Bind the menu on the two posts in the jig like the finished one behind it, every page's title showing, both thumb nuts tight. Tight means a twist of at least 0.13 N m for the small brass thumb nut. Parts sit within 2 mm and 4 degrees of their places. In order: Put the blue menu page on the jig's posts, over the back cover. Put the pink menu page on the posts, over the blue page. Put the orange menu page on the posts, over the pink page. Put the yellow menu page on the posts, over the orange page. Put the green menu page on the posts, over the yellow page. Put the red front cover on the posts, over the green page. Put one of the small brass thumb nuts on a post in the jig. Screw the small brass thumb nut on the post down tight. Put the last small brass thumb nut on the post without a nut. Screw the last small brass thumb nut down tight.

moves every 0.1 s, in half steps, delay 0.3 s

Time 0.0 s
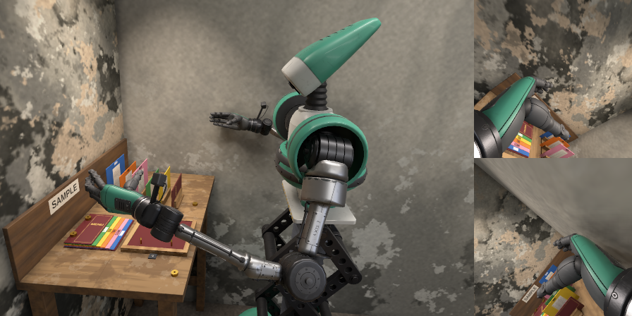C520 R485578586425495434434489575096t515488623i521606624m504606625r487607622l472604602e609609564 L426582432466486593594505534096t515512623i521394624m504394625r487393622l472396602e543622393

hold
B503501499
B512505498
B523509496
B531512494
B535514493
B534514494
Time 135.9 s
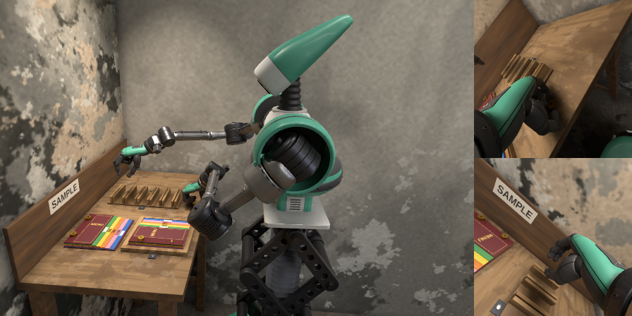C520 R395623528466594495407466487021t515529625i524565625m506565625r490540566l479539560e503594584 L464660532500600500586500448017t517476606i517431607m506456574r490460566l479461559e487612434

hold
Li500500501
Lt500498501i500502501
L500502500t501495500i501504500
L497500499i501505500
Li500505500
Li500504500
Lt500499500i500504500
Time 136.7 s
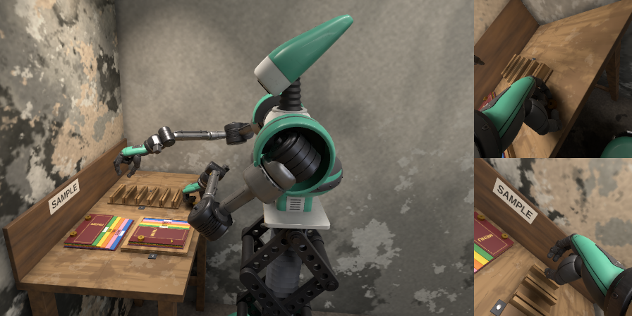C520 R395623528466594495407466487021t515529625i524565625m506565625r490540566l479539560e503594584 L464660532500600500586500448013t517473606i518433607m506456574r490460566l479461559e487612434

Lt500498500i501504500
Lt500501500i500501500
Lt500498499i500502499m500500498r500500499l500500499
Lt500496498i500503498m500500497r500500497l501500497
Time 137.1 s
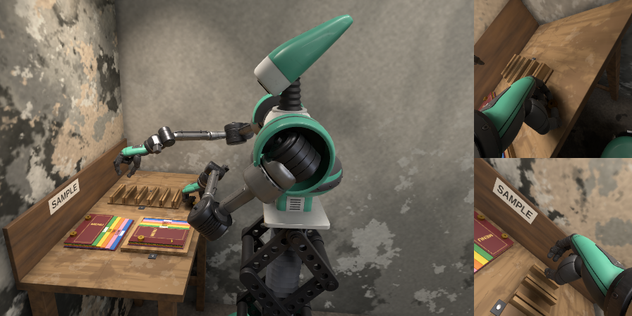C520 R395623528466594495407466487021t515529625i524565625m506565625r490540566l479539560e503594584 L464660532500600500586500448008t518470606i518438607m507456574r490460566l479461559e487612434

Lm500500497
L500498500t501496499i501505499m500500497r500500497l501499497
L500494500m500500497r500500497
L500488500m500500497r500500497l500500498
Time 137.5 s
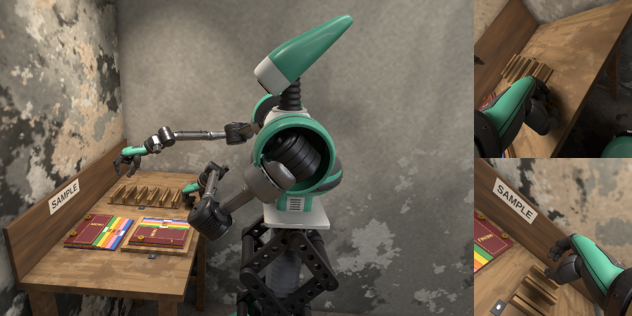C520 R395623528466594495407466487021t515529625i524565625m506565625r490540566l479539560e503594584 L464661532500600500586500448007t518469606i518439607m507456572r490460564l479461557e487612434

L499480498500498500500t500496498m500500497r500500497l500500498
L499472490500496500500
L498456473500492500500m500500497r500499497l500499498
L496442455500488500500
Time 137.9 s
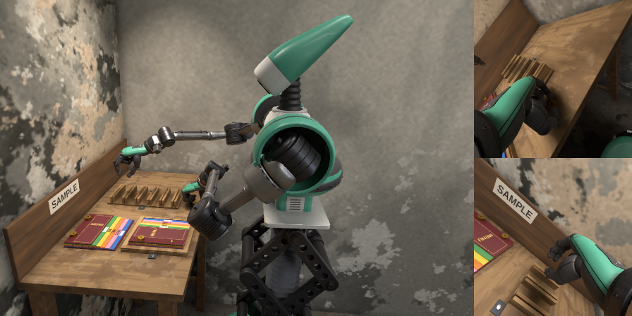C520 R395623528466594495407466487021t515529625i524565625m506565625r490540566l479539560e503594584 L464659532500600500586500449006t518469607i518439608m507456568r490460560l479460554e486612434

L495440432499484498500i501505497m500500497l500499498e486492452
L491444416499482498500m500499498r499499499e486492439
L490452404500480500500e494494430
L490462398500480500500e502496423
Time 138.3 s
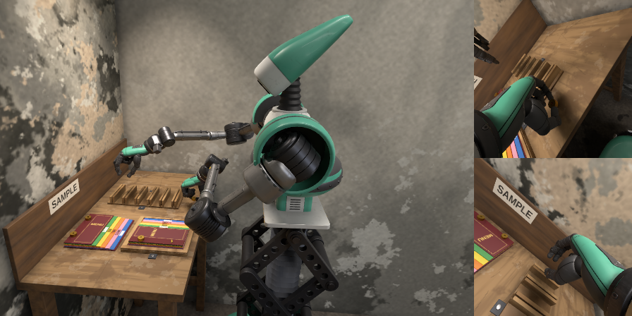C520 R395623528466594495407466487021t515529625i524565625m506565625r490540566l479539560e503594584 L463649525500600500589501455006t518469606i518439608m507456565r490459557l479459552e484611427

L491472396499482498500r500498499e509496417
L490480394497484499500e514494413
L488488392497484499500e521490411
L487496391499482498500e528486407
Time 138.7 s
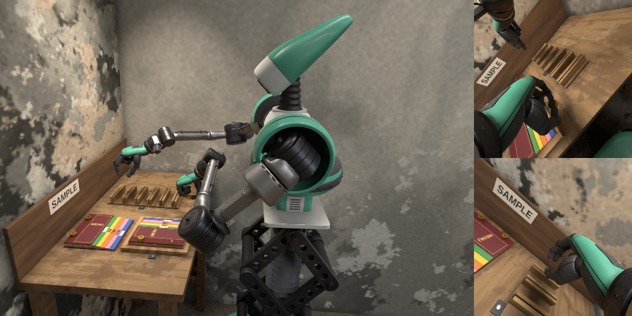C520 R395623528466594495407466487021t515529625i524565625m506565625r490540566l479539560e503594584 L461639504499600501595501468007t518469606i518439608m507455563r490458557l478458551e484610410

L489506390499480498500e536484406
L490516392498480501500e544482410
L490526398498480501500e548478417
L490536406499480498500e550478427
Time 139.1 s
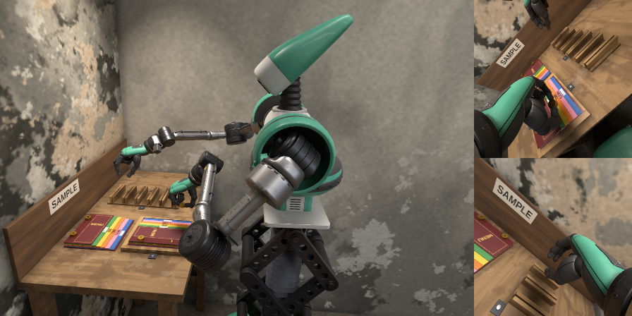C520 R395623528466594495407466487021t515529625i524565625m506565625r490540566l479539560e503594584 L458637481500600501598500480007t518469606i518439608m507455563r490457556l478458551e490607390

L493538427499482498500e541482446
L494534451500486500500e529488467
L496518476498492501500
L499506492
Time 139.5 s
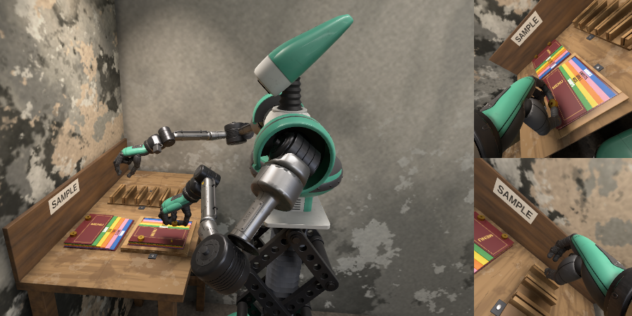C520 R395623528466594495407466487021t515529625i524565625m506565625r490540566l479539560e503594584 L456643459500600500600500495007t518469606i518439608m507455563r490457556l478458551e500602374

hold
hold
hold
hold
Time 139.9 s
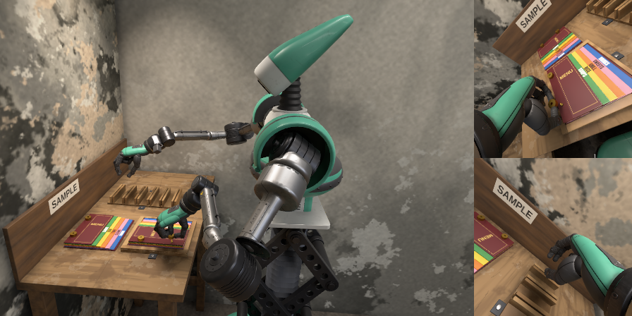C520 R395623528466594495407466487021t515529625i524565625m506565625r490540566l479539560e503594584 L455646454500600500600500500007t518469606i518439608m507455563r490457556l478458551e502602372

hold
L499504504
L498508507
L499514509
L499516509
L500516506
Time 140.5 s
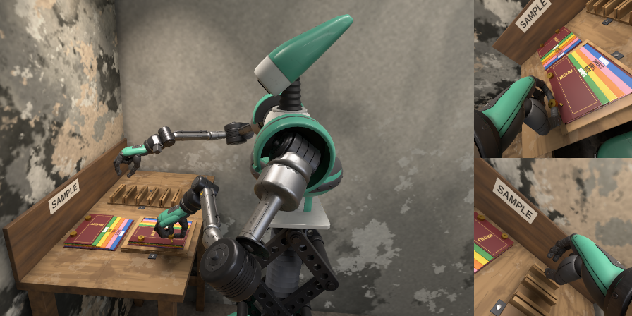C520 R395623528466594495407466487021t515529625i524565625m506565625r490540566l479539560e503594584 L455647455500600499600500500007t518469606i518439608m507455563r490457556l478458551e502602373

L501514502
L502510499503500501500
L499506498
L500502500500500500500
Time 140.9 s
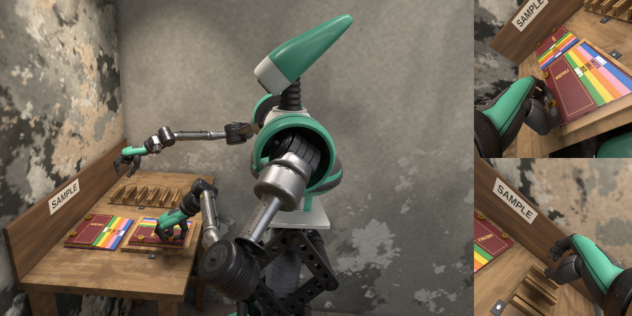C520 R395623528466594495407466487021t515529625i524565625m506565625r490540566l479539560e503594584 L455651456500600499600500500007t518469606i518439608m507455563r490457556l478458551e502604374

hold
hold
L500500500500516500500t500495498i500506497
L499500503500536500500t501490496i502511495m500500501r500501501l500500501
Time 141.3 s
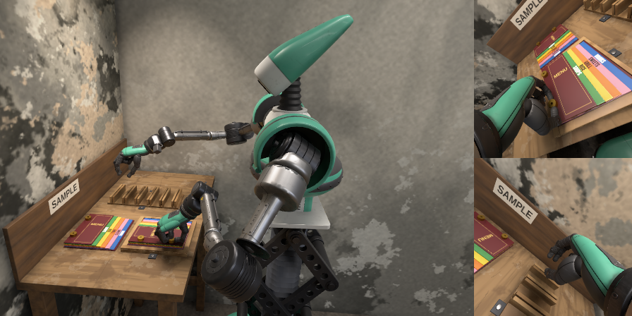C520 R395623528466594495407466487021t515529625i524565625m506565625r490540566l479539560e503594584 L455652456500600500600500500007t518469606i518439608m507455563r490457556l478458551e502604374

L498502501500564500500t501486493i503515492
L498502501500588500500
L498502501500596500500t502485492i503516491m500500499r500499499l500500499
L500502500500596500500
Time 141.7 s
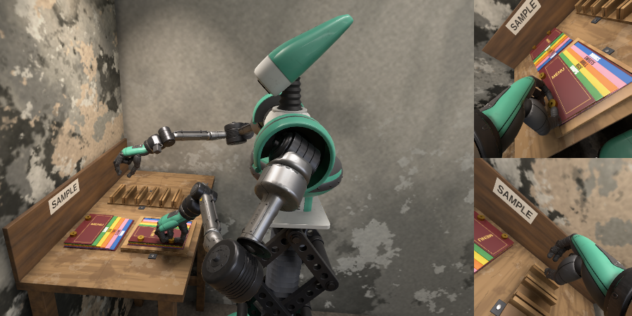C520 R395623528466594495407466487021t515529625i524565625m506565625r490540566l479539560e503594584 L455652457500600500598500481007t518469606i518439608m507455564r490457557l478458551e504599369

L500502500500590500500
L500502500500582500500
L500502500500578500500
L500502500499580498500
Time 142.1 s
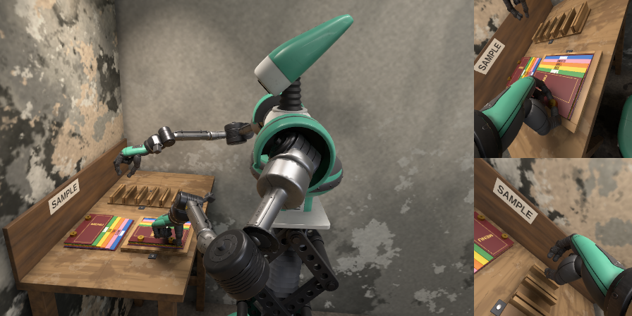C520 R395623528466594495407466487021t515529625i524565625m506565625r490540566l479539560e503594584 L455652457500600499563500422007t519469606i518439608m507455563r490457556l478458551e503588362

L500502500499588498500
L501502502499594498500
L501502502499600498500
L503502501499602498500e438510562
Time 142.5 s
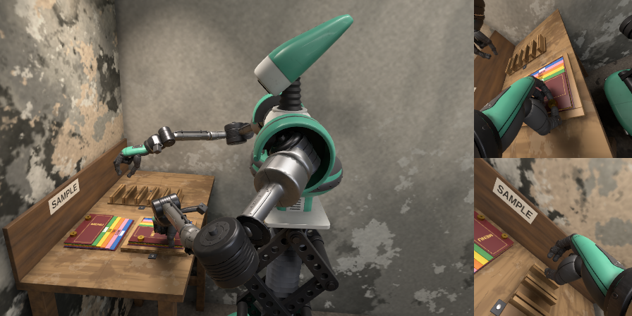C520 R395623528466594495407466487021t515529625i524565625m506565625r490540566l479539560e503594584 L454652457500600499508499400007t519469606i518439608m507455563r490457556l478458551e496585366

L503502501499604498500
L503502501499604498500
L503502501500602500500
L502500499498602501500e453492574
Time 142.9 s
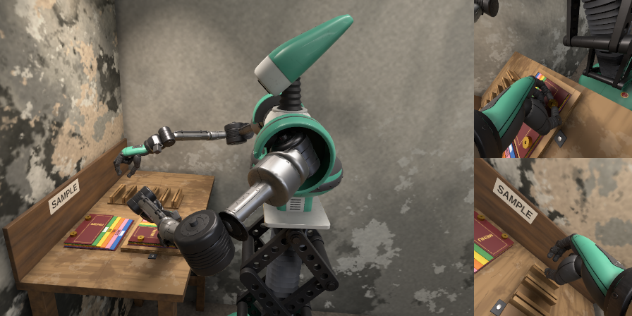C520 R395623528466594495407466487021t515529625i524565625m506565625r490540566l479539560e503594584 L455652458500600500439500420007t519469606i518439608m507455563r490457556l478458551e484588378

L502500499496602499500
L502500499496596499500
L502500499497560499500
L502500499500522500500
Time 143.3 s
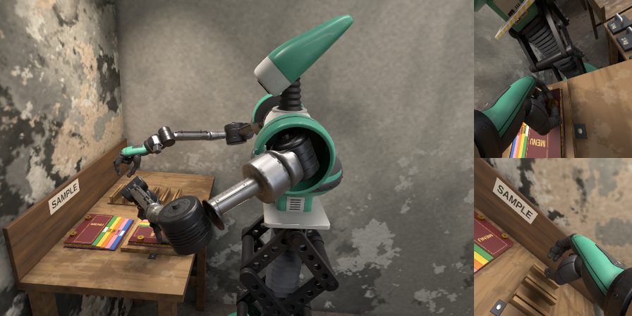C520 R395623528466594495407466487021t515529625i524565625m506565625r490540566l479539560e503593584 L455652458499600501401500484006t519469607i518439608m507455563r490457556l478458551e474587394

hold
hold
L500500500t500488494i502512494
L500498500498498501500t500496498i501504498
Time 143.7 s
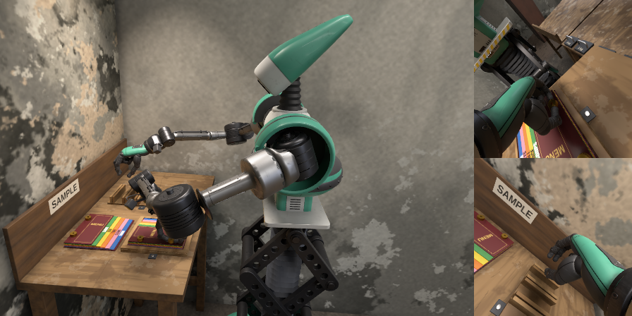C520 R395623528466594495407466487021t515529625i524565625m506565625r490540566l479539560e503594584 L455652458500600501402500520007t519469607i518439608m507455563r490457556l478458551e472586399

L501498502498492501500t500501500i500499500
L501498502500478500500t500502500
L500500500500446500500t500503501i500498500e514502466
L498500501502414499500t500503500i500498500
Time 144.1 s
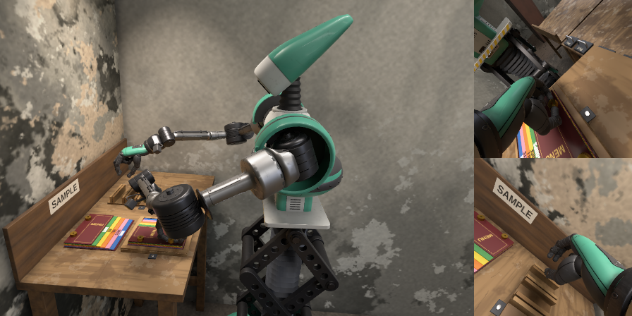C520 R395623528466594495407466487021t515529625i524565625m506565625r490540566l479539560e503594584 L455652458500600500402500519007t519469607i518439608m507455563r490457556l478458551e472587399

L497500499502398499500i500497500
L497500499500394500500m500501503r500501502l500501501e548502423
L499500498501394502500t499500500m500500506r500500504l501503503
L497498499503394501500m500500506r500501504l501502505
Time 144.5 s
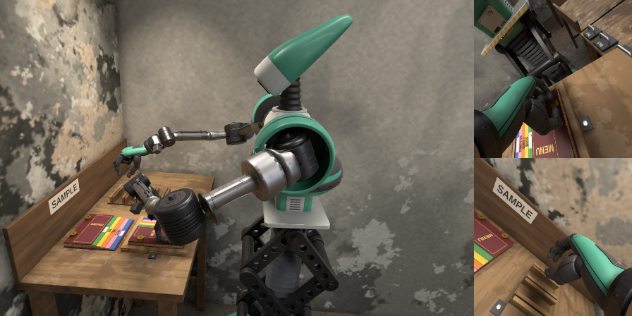C520 R395624528466594495407466487021t515529625i524565625m506565625r490540566l479539560e503594584 L455652458500600500404500472012t519472607i518436608m507455563r490457556l478458551e477588388

L499500496503394501500t499499500m500500506r500503504
L499500496503396501500m500501505r500502504e558482434
L501500497503402501500r500501505l500499503
L501498497503408501500m500500502
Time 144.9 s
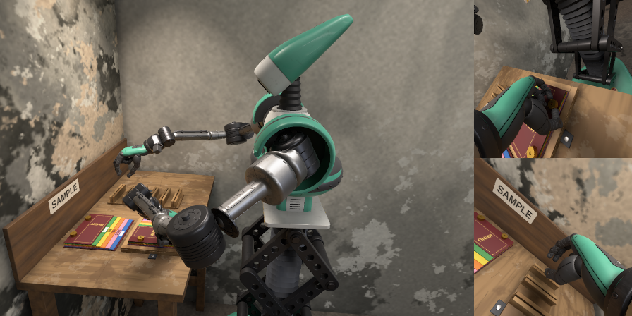C520 R395623528466594495407466487021t515529625i524565625m506565625r490540566l479539560e503593584 L454652458500600499452499412013t518473607i518434608m507456569r490458560l478461555e489587372

L502498499502414499500l500500502
L502498499500418500500
L502500499500418500500l501500501
L502500499500414500500l501500501
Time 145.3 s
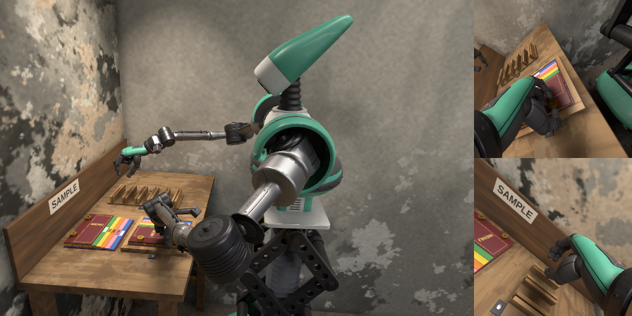C520 R395623528466594495407466487021t515529625i524565625m506565625r490540566l479539560e503594584 L454652457500600500521500402011t518472607i518434608m507457574r490460565l478460558e499584363

L500498500501406502500
L500498500501398502500
L500498500501394502500e487568551
L502498499498398501500
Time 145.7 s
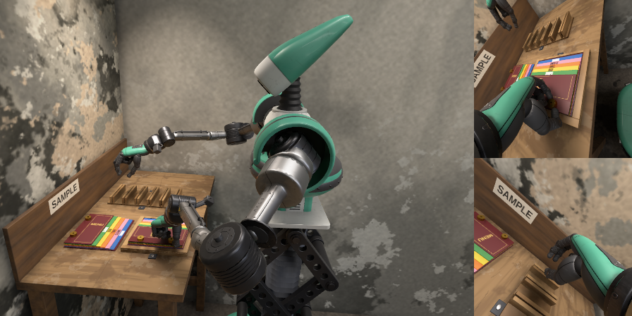C520 R395623528466594495407466487021t515529625i524565625m506565625r490540566l479539560e503594584 L455652457501600500574499433011t518472607i518434608m507456574r490460566l479460559e503591364

L502498499498432501500
hold
hold
hold
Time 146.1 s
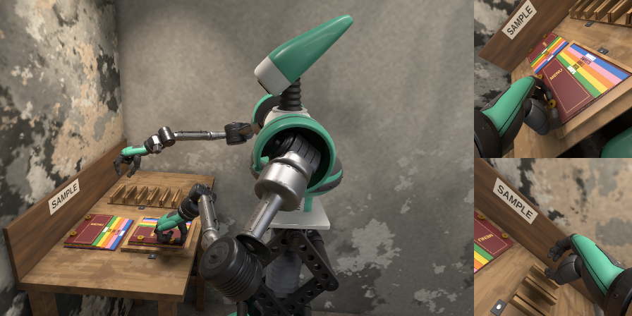C520 R395623528466594495407466487021t515529625i524565625m506565625r490540566l479539560e503594584 L455651457500600501600500500011t518472607i518434608m507456574r490460566l479460559e501603374

L502502499t500495500i500505500
L500502500
L500502500500508500500i500505500
L500500500500522500500t500499498i500503498
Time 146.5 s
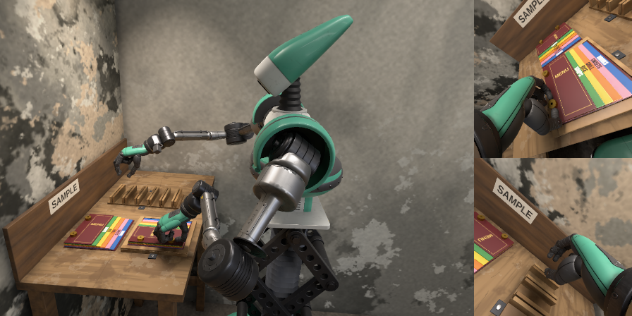C520 R395623528466594495407466487021t515529625i524565625m506565625r490540566l479539560e503594584 L455652457500600500600500505011t518472607i518435608m507456574r490460566l479460559e501604375

L498500501499556498500t501493496i502508496m500500498r500500498l500500498
L498502501499588498500t501487493i502513492m500500497r500500497
L498500501500602500500t501486493i502513493m500500497r500500497l501500497e510428446
L500502500500602500500t501484492i503515492m500500497r500500497
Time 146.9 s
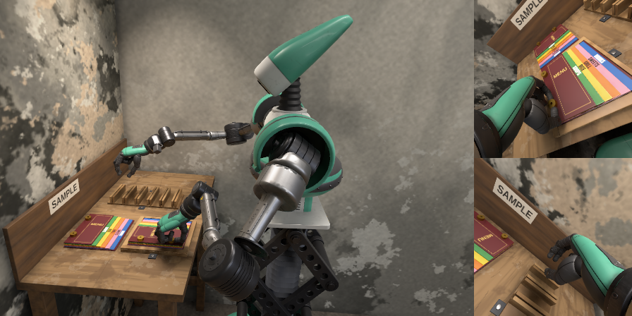C520 R395623528466594495407466487021t515529625i524565625m506565625r490540566l479539560e503594584 L455652457500600500600500492007t518469606i518438608m507456574r490460566l479460559e502600371

L500502500500596500500m500500497r500500497l501500498
L498502501502588499500m500500497r500500497l500500498
L498502501502582499500m500500497r500500497l500500498
L498502501500580500500
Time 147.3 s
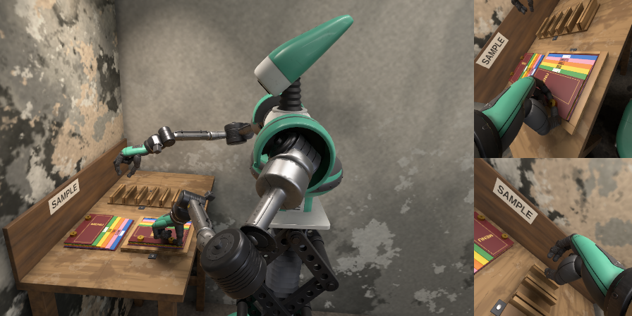C520 R395623528466594495407466487021t515529625i524565625m506565625r490540566l479539560e503594584 L455652457500600499569499427006t518468606i518438608m507456570r490460562l479460556e502587363

L499502503500584500500m500500497r500499498l500499498
L501502502499590498500
L501502502499598498500
L501502504499604498500m500499498r499499498l500499499
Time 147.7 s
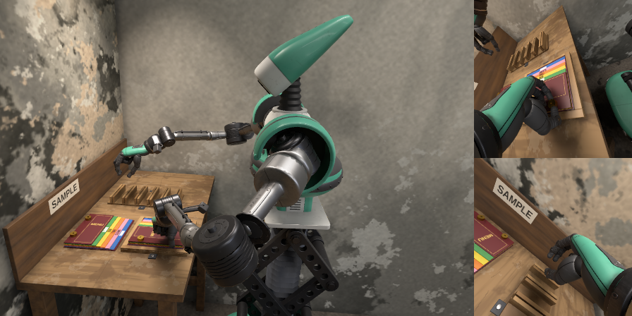C520 R396623528466594495407466487021t515529625i524565625m506565625r490540566l479539560e503594584 L454652457500600499514500401006t518468606i518438608m507456566r490460559l479460554e496584365

L503500503500606500500
L503500503500608500500e438502575
L503500501497608499500r500498499l500500499
L503500501497606499500
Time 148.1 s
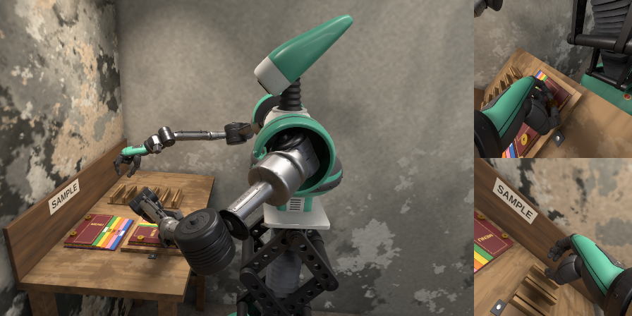C520 R395623528466594495407466487021t515529625i524565625m506565625r490540566l479539560e503594584 L455652458500600500444500417006t519468606i518438608m507456563r490459557l478459552e485587377

L504500501497606499500
L504500501497602499500e464486569
L502498499497568499500
L502498499498526501500
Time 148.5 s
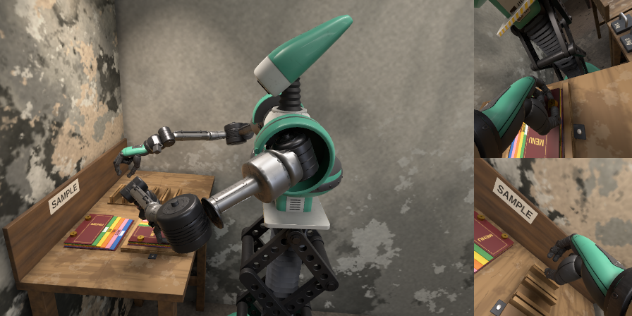C520 R395623528466594495407466487021t515529625i524565625m506565625r490540566l479539560e503594584 L455652458500600501402500481006t519468606i518438608m507455563r490457556l478459551e474586393

hold
hold
hold
hold
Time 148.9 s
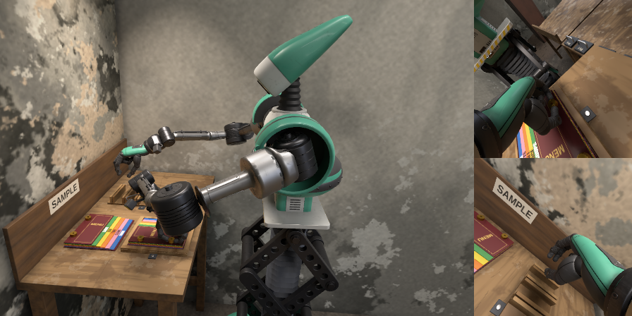C520 R395623528466594495407466487021t515529625i524565625m506565625r490540566l479539560e503594584 L455652458500600500402500520006t519468607i518439608m507455563r490457556l478459551e471585399

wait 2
L502496499t500491496i502509496
L503496501500498500500t500499500i500501500
L501496502500492500500t500501500i500499500
L500498500500478500500t500502500i499498500
